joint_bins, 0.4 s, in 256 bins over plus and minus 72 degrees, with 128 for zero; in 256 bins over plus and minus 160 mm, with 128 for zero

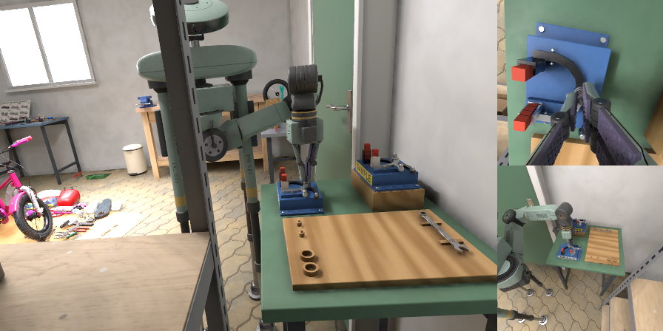R joints -113 100 64 125 67 105 161, 456 264 897, 0 0 -100, -2 100 0, 6. Torso joints 543. Base. Camera 1189 60 1177, -95 7 -31, 10 99 -9

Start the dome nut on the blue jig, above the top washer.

128 128 128 128 128 128 128 39 128 128 128 128
